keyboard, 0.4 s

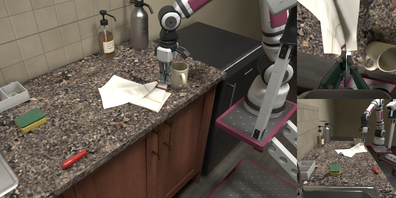R 67 569 887, -1 100 1, 50 0 87, 2. Camera 669, 0 60 80, 100 1 0

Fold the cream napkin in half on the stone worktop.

> d12 f51 w25 x2
